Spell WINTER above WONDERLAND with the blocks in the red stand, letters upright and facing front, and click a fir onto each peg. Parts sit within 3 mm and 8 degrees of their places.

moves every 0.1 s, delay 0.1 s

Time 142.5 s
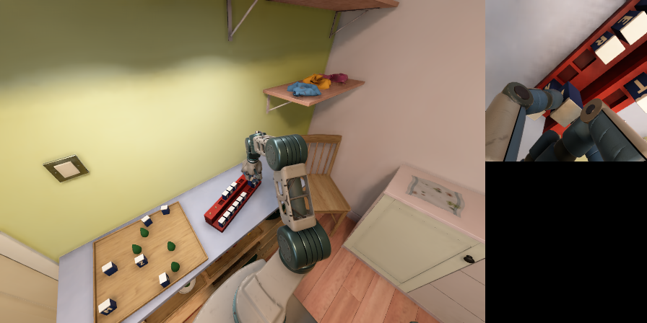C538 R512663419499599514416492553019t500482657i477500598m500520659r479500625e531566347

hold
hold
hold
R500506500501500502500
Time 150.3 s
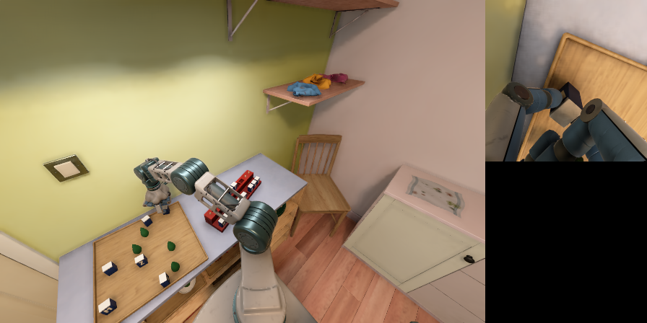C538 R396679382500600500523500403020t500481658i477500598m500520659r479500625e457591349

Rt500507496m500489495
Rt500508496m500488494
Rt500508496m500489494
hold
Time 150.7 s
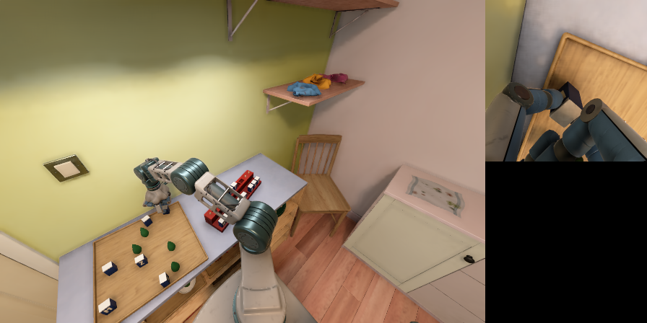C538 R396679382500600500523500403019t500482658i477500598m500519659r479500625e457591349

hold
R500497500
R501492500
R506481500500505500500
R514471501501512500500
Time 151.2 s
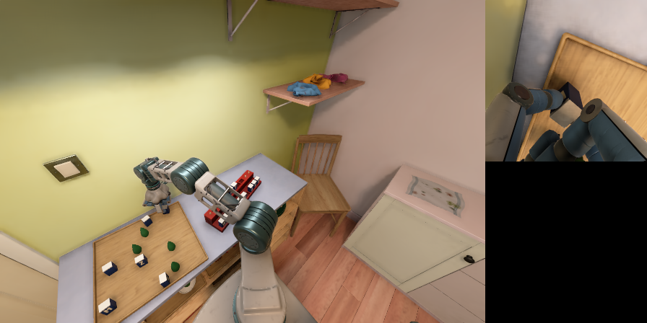C538 R397678382500600500523500403019t500482657i477500598m500520658r479500625e457591349

R528465502502525501500e529475494
R540462502502536501500e541470491
R548461503502542502500
R549463503502545502500
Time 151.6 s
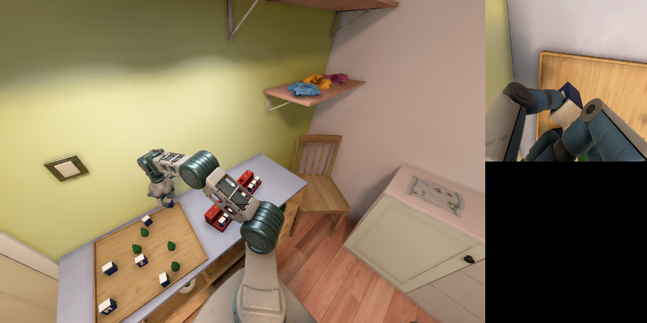C538 R410662383498600503482503402019t500482657i477500598m500520658r479500625e474577345

R550470502501546502500
R551478502501546503500
R551487503502545504500
R550495503502545504500
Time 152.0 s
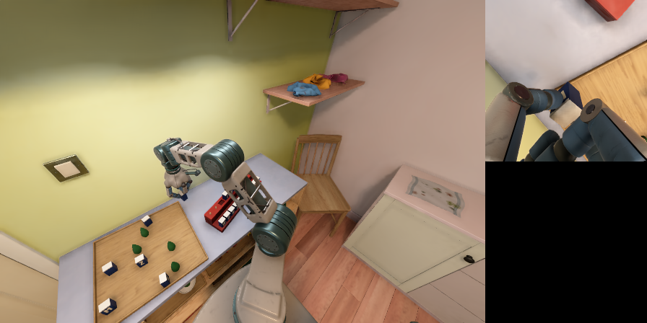C538 R428651384497600507430503429019t500482657i477500598m500520658r479500625e489568341

R550499503501545504500e539490487
R550500503500545505500
R551500503501545506500
R549500503501544506500
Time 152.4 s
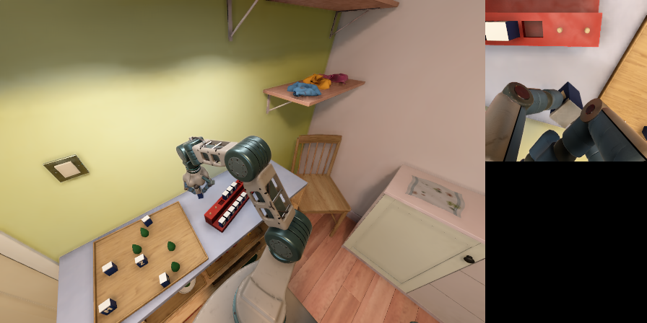C538 R450650385496599512401498487019t500482657i477500598m500520658r479500625e506562335

R543500502501539506500
R536500502500533505500
R524501502500522503500
R513502501500512502500
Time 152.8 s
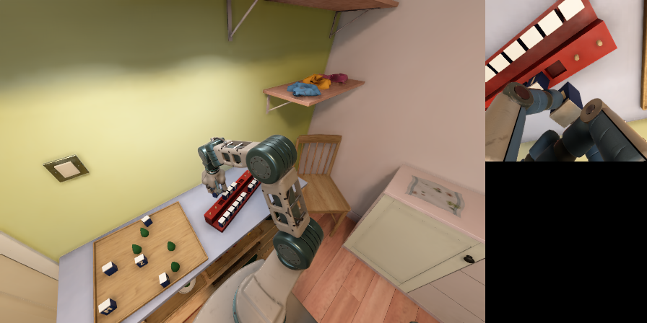C538 R468650387495599516411489543019t500482657i477500598m500520658r479500625e518558330

R505506500500505501500
R502509500
R500507500
hold
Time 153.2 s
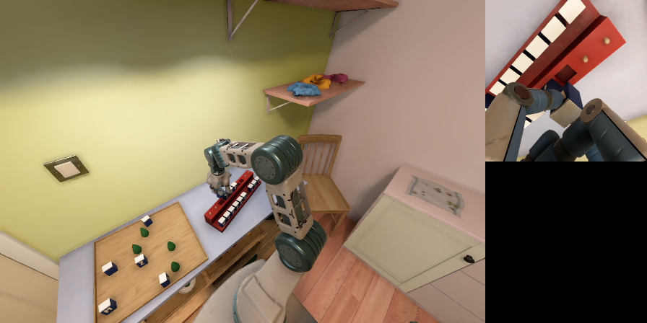C538 R472653387495599516416487553019t500482657i477500598m500520658r479500625e520558329

hold
R500506500
R500512500
R500516500
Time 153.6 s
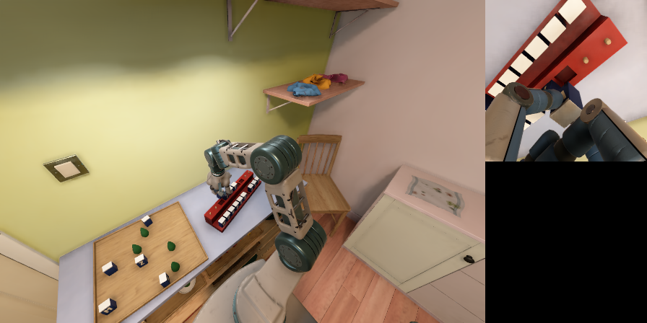C538 R472654387495599516416487553019t500482657i477500598m500520658r479500625e520558329

R500517500
R500515500e496508503
R500513500
R501509498500501500500
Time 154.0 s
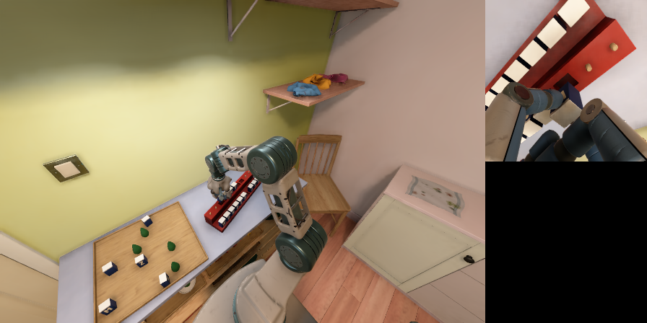C538 R472661387496599516416488553019t500482657i477500598m500520658r479500625e518561331

R500506497
R500505496
R501505496
R501505499499500500500
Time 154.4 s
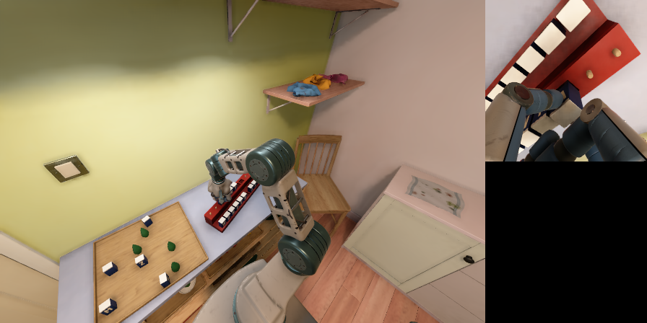C538 R472664386496599516417488554019t500482657i477500598m500520658r479500625e517562331

R500504501497500499500
R499504504492500498500
R499504507489500498500
hold
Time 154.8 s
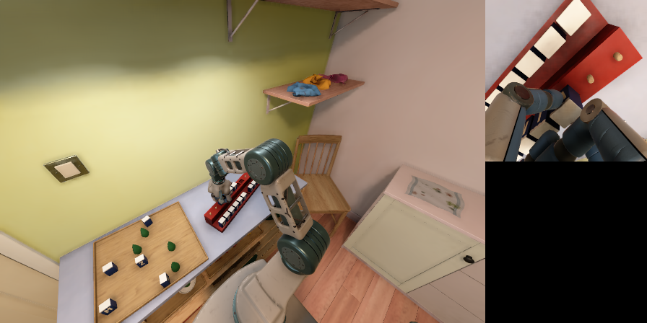C538 R472666386497599511416492554019t500482657i477500598m500520658r479500625e516563334

R500501502
R500499499500500500500
hold
R500500501
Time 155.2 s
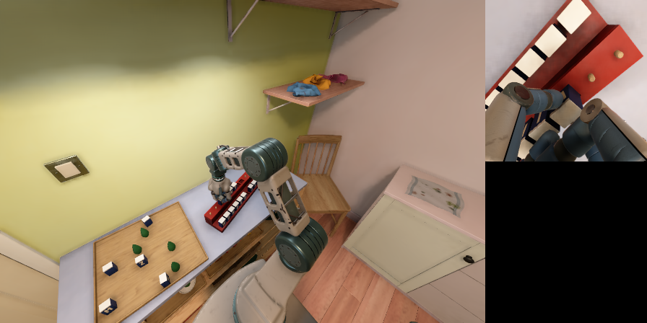C538 R472667387498600505416496555019t500482657i477500598m500520658r479500625e515565338

Rt500488499m500504500
Rt500491497m500506500
Rt500491497m500508500
Rt500495500m500503500
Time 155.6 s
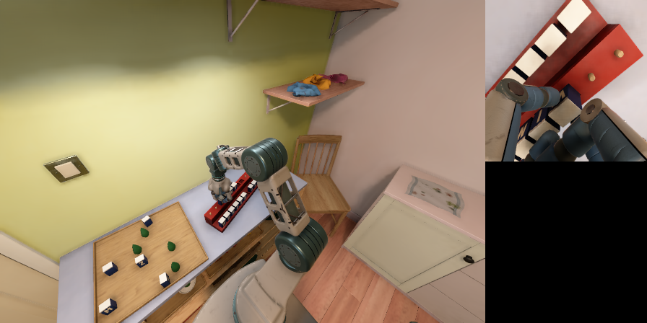C538 R472667387498600505416496555030t500474655i477500598m500523658r479500625e515565338

Rt500499502
Rt500502503m500498500
hold
hold
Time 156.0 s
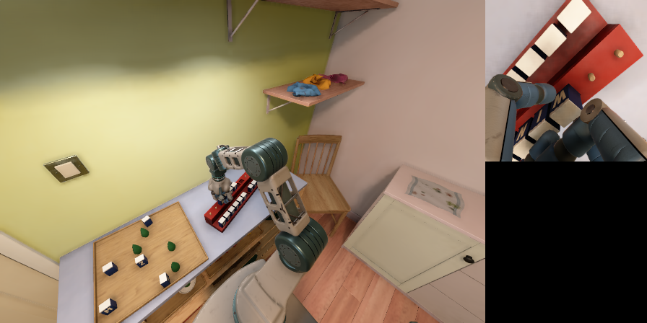C538 R472667387498600505416496555033t500472657i477500598m500525658r479500625e515565338

hold
hold
R500496500
R498491499500499500500
R491481494500493499500
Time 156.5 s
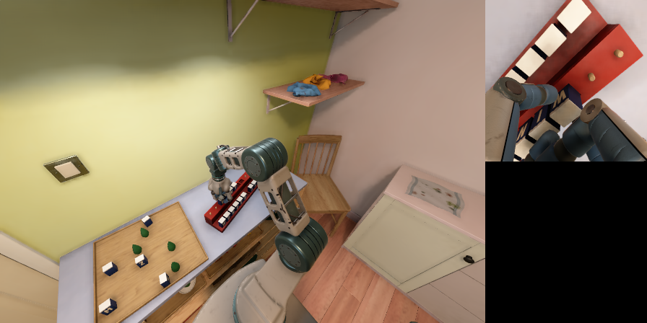C538 R472666387498600505416496555031t500474658i477500598m500524658r479500625e515564337

R481472486500486499500
R466472476500474499500
R454478468500464498500
R447488463500459497500
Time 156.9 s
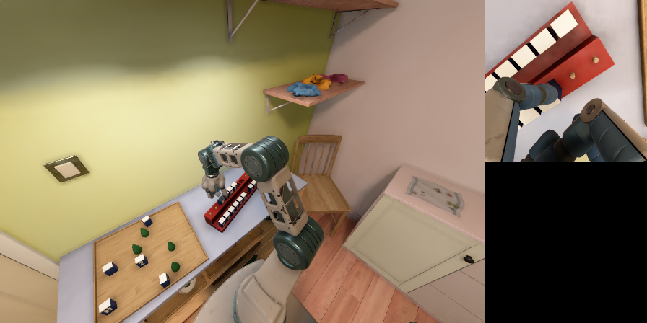C538 R464657382498600505407496536031t500474658i477500598m500524658r479500625e513561334

R445495461500458498500
R445499461499458498500e467508496
R446500462499457498500
R446501462500457499500
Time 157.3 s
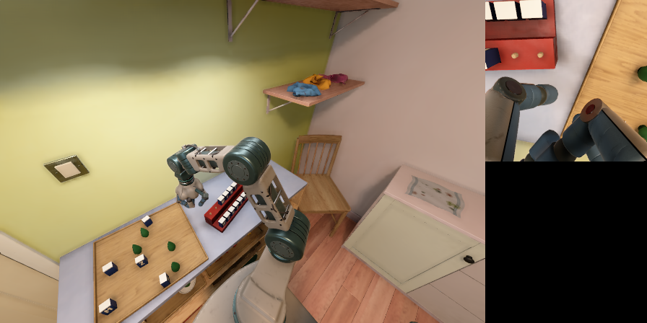C538 R438653363499600503405500468031t500474658i477500598m500524658r479500625e497563331

R445500462500458499500
R445500462500458499500
R446500462500457499500
R446500462499457499500e458515492
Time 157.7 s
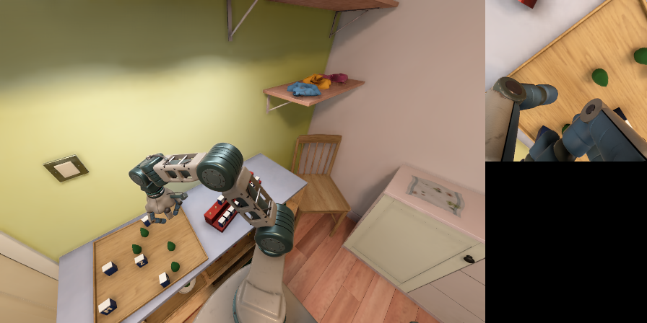C538 R415653347500600503443502418031t500474658i477500598m500524658r479500625e480566328

R446500462499458500500e456519491
R446501462500458500500
R446502462500458500500
R446506461500457500500
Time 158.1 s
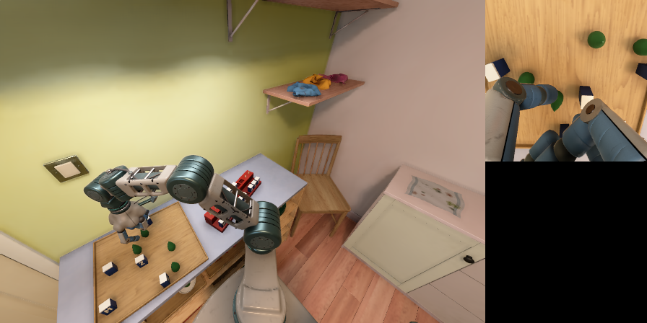C538 R392653331500600502502502400031t500474658i477500598m500524658r479500625e460574323

R447513463499459500500
R454526468499464500500
R463536474500471501500
R477532484500481501500
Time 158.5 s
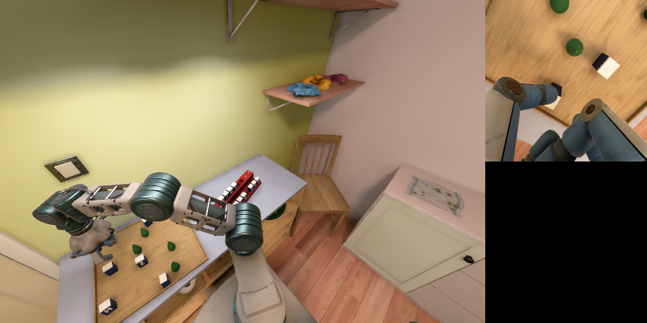C538 R372661316501600500556500417031t500474658i477500598m500524658r479500625e440585316

R488520492500490501500
R496509499
R499503500
hold
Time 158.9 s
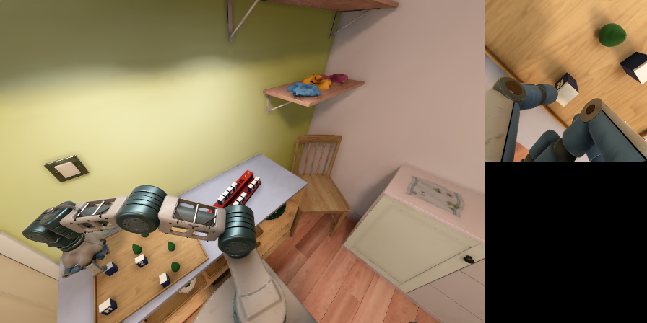C538 R366669312501600500567500426031t500474658i477500598m500524658r479500625e437588314

hold
hold
R502495507e505501504
R504491516499501501500
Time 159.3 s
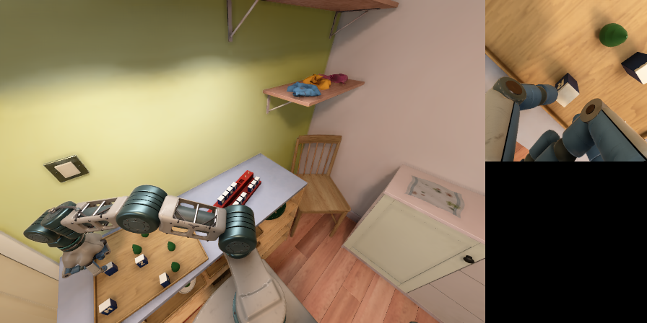C538 R367669312500600500566500425031t500474658i477500598m500524658r479500625e437588315

R509492534498503502500
R514495551498504503500
R517498562498505504500
R518499564497505503500
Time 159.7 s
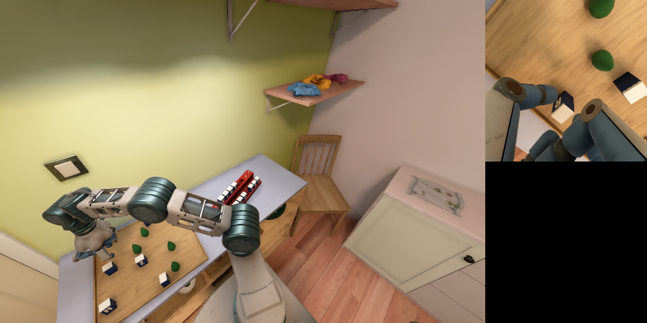C538 R370666325497600499564501423031t500474658i477500598m500524658r479500625e442586322

R517499564497505503500
R517500563497505503500
R516501556497505503500e515506532
R512502545498504503500e511509526
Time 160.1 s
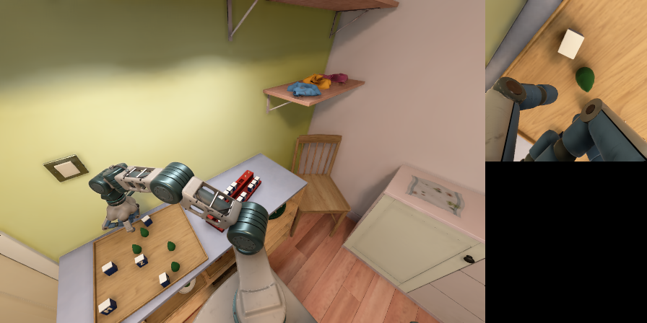C538 R378665355492600495557500418031t500474658i477500598m500524658r479500625e451586341

R507506528e506506515
R503509514500501501500e503505507
R501508505
hold
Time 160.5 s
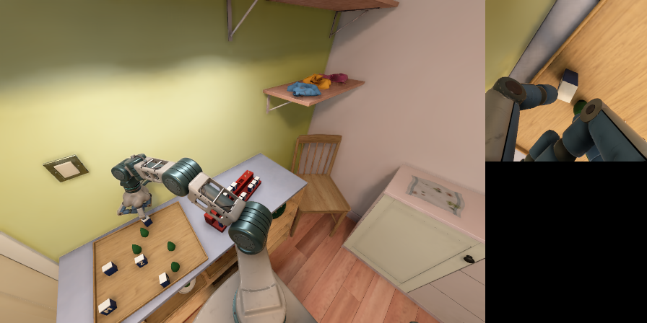C538 R380668366489599493555500416031t500474658i477500598m500524658r479500625e453588345

hold
hold
hold
R500504499
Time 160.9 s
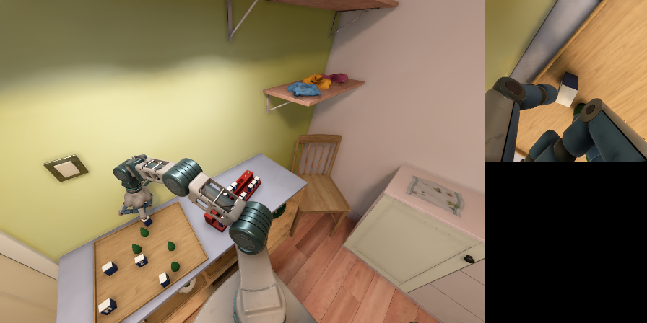C538 R380668366489599494555500416031t500474658i477500598m500524658r479500625e453589345

R499509498
R497519498
R496525498
R498522498
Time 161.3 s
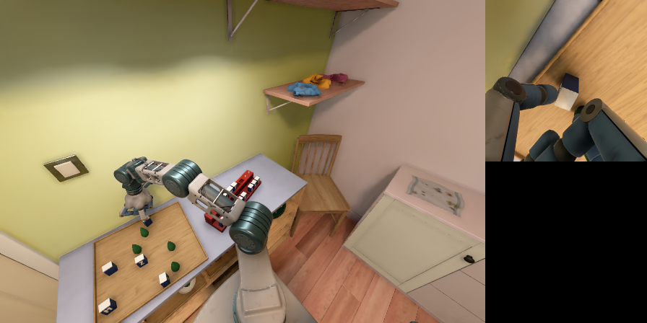C538 R380674365490599493555500416031t500474658i477500598m500524658r479500625e451592345

R499514498500501500500
R500506499
hold
hold
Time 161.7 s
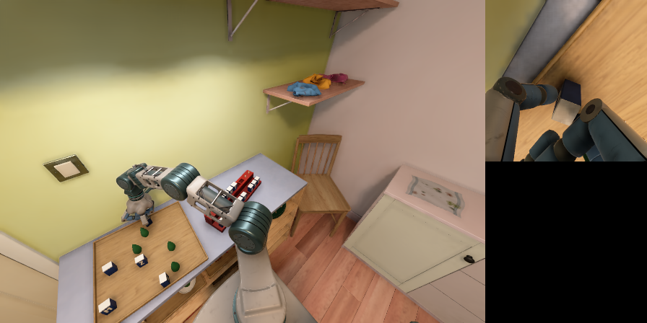C538 R379679365490599494554500416031t500474658i477500598m500524658r479500625e450593345

hold
Rt500506500m500496499
hold
Rt500505500
Rt500503500m500497500
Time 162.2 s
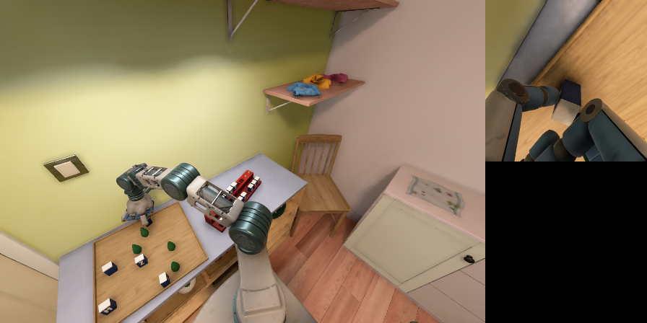C538 R379679365489599494554500416025t500478658i477500598m500522658r479500625e450593345

Rt500504499m500496500
Rt500505498m500494499
Rt500506498m500492498
Rt500506497m500491497
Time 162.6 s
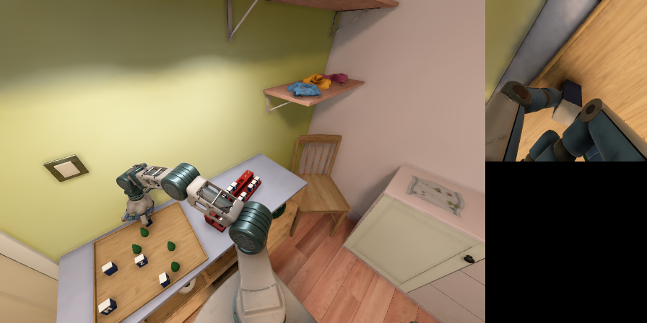C538 R379679365489599494554500416023t500480658i477500598m500521659r479500625e450593345

Rm500490496
Rm500490495
hold
hold
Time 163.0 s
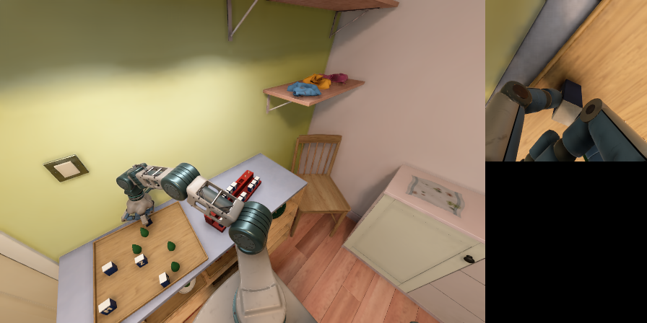C538 R379679365490599493554500416021t500480657i477500598m500521658r479500625e450593345

R500497500
R501491501
R507480503500505499500
R517470506500512499500
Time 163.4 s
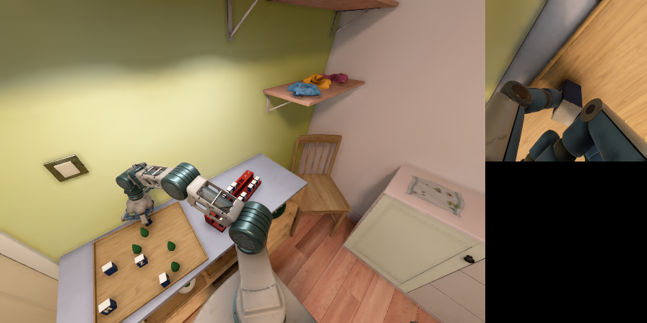C538 R379678365490599494554500416021t500480657i477500598m500521658r479500625e451593345

R534463511500522498500
R548461517500532497500
R556460520500538496500
R558461520500540496500
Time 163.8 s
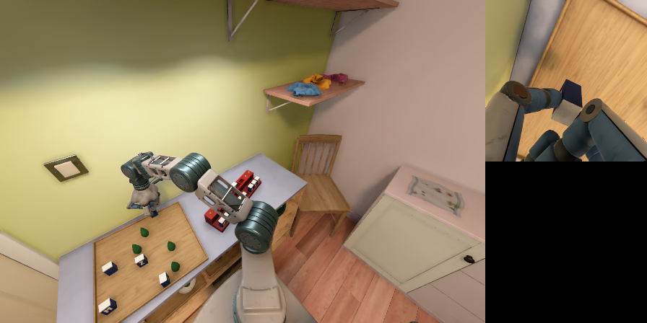C538 R395661371491600498519500402021t500480657i477500598m500521658r479500625e468577344

R559465520501541497500e546474494
R560470521501541498500
R560481520501541498500
R559492520502541499500
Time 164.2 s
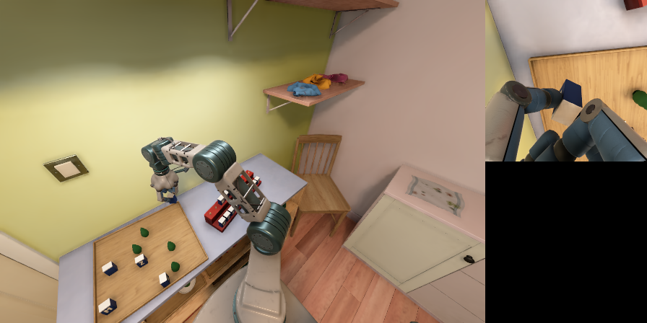C538 R417649379493600503467501406021t500480657i477500598m500521658r479500625e483569342

R559498520502541499500
R559499521502540500500
R559500521503540501500
R558501521504540501500
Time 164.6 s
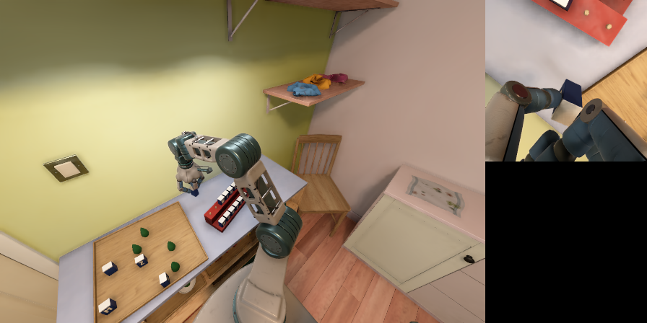C538 R445646389497600509415503447021t500480657i477500598m500521658r479500625e503561338

R559500520504540502500
R559500521504540503500e532498493
R559500521504540504500
R559500520505540504500
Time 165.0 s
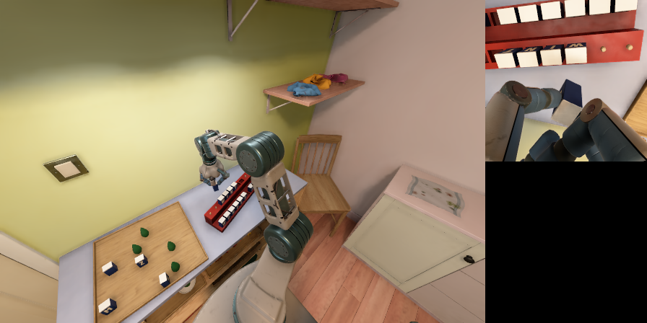C538 R468647397500599515400501496021t500480657i477500598m500521658r479500625e513559336

R558500520505540504500
R556502520505538505500
R552510518505534505500
R543521515505529505500
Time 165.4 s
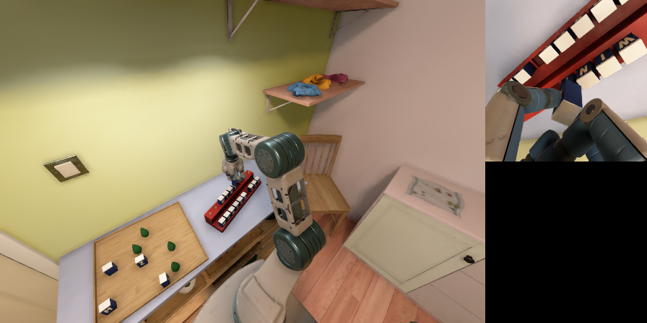C538 R493647405504598521415492552021t500480657i477500598m500521658r479500625e524558334

R529532510504520503500
R516538505502511502500
R506531502501505501500
R502518501
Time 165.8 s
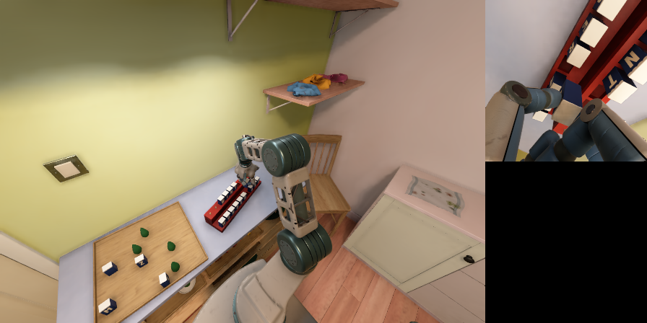C538 R506661410506597524436485576021t500480657i477500598m500521658r479500625e527562338

R500507500
hold
hold
hold
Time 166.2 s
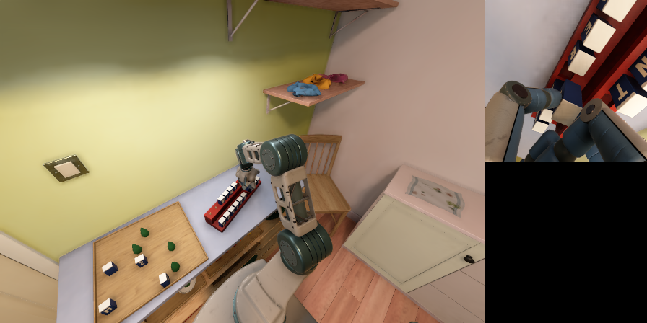C538 R507664410506597525437485576021t500480657i477500598m500521658r479500625e527562339

hold
R500505500
R500511500
R500516500499500500500
R500518500e498510507
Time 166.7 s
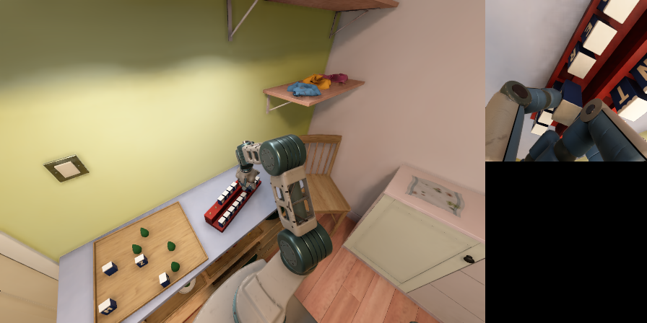C538 R507666410506597525437485576021t500480657i477500598m500521658r479500625e526563340

R499516500
R500512500
R500509498
R501507497
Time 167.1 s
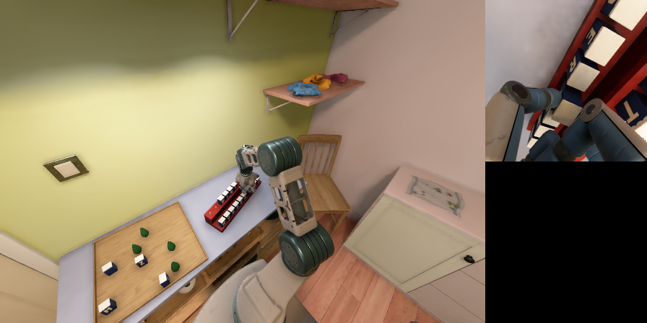C538 R507673411506597524437485576021t500480657i477500598m500521658r479500625e525566343

R501505496
R500504497
R500504498498500499500
R500504500496500499500
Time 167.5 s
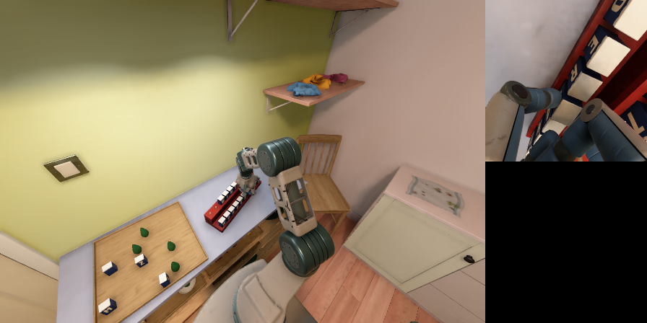C538 R507676409506597524437486576021t500480657i477500598m500521658r479500625e525567343

R500504504494500501500
R501504506493500502500
R501502504495500502500
hold
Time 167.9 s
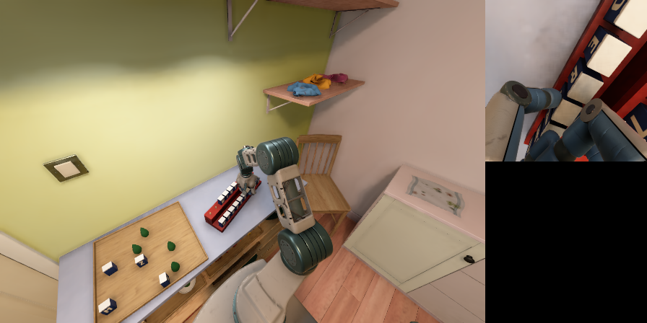C538 R507677410505599515437491577021t500480657i477500598m500521658r479500625e525569348

hold
hold
R500500501
Rt500489500m500507500
Rt500489498m500507499
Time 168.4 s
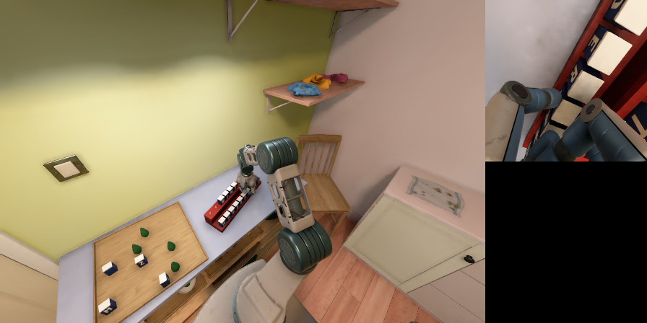C538 R507677410505599514437492577022t500480657i477500598m500521658r479500625e525569348

Rt500490497
Rt500497500m500504500
Rt500502502m500501500
Rt500504502m500499500
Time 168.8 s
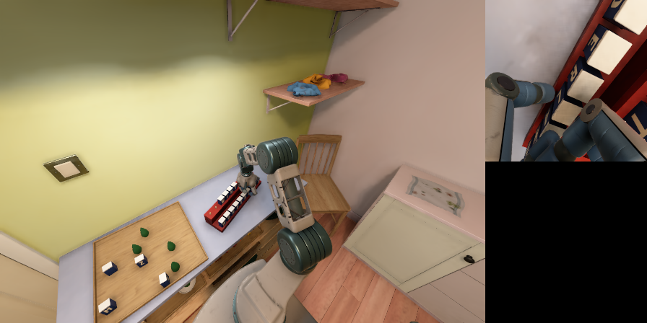C538 R507677411505599515437492577039t500469655i477500598m500527657r479500625e525569348

hold
hold
hold
hold
R500497500
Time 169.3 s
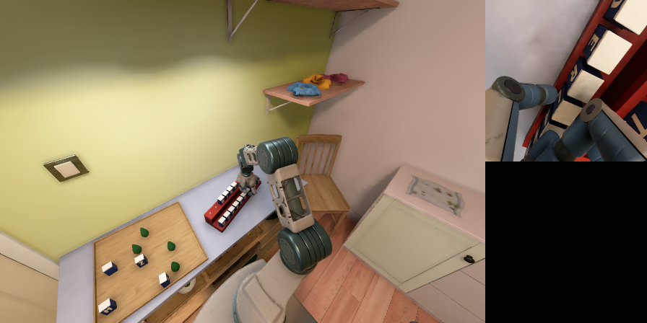C538 R507677411505599515437492577034t500473657i477500598m500526657r479500625e525569348

R500492500
R500482500
R499473498
R493467491499497500500
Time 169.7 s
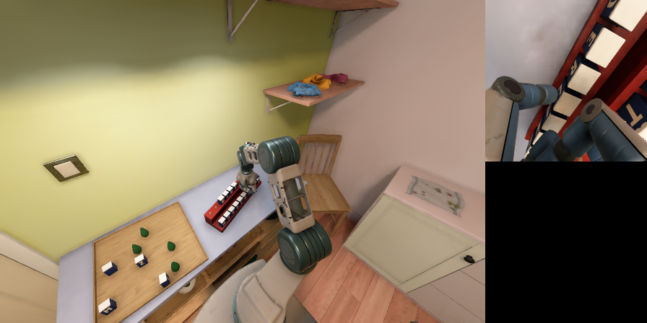C538 R507670410505599515437491577034t500473657i477500598m500526657r479500625e526566345

R485467481499493499500
R475474467498487498500
R467482457497483498500
R463491452497482498500
